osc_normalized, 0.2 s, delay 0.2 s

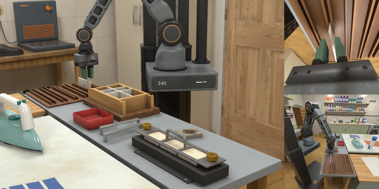R 70 -381 75, 1 0 -100, 54 -84 0, 20. Base. Camera 1791 -193 460, -96 3 -27, 4 100 -2

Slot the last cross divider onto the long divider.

[-0.001, -0.005, -0.003, -0.005, 0.004, -0.003, 0.58, 0.000, 0.000, 0.000]
